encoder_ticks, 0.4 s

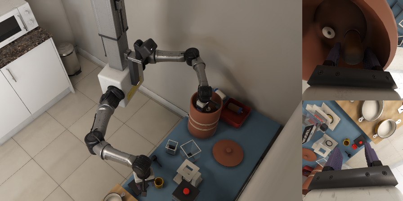R joints 130 66 -117 67 -86 100 -133, 511 -625 1118, 9 -11 -99, -77 -64 0, 58. L joints 101 17 -97 77 -79 88 -137, 591 44 990, 0 0 -100, -30 -95 0, 58. Torso joints 241. Base. Camera 816 -1030 2432, -31 54 -78, 89 45 -5
3527,2804,713,2811,1071,3181,534,58,3198,2236,941,2929,1152,3051,484,58,241,0,0,2048

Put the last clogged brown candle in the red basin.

3527,2803,713,2810,1070,3181,534,58,3197,2235,941,2928,1151,3051,473,39,241,0,0,2048
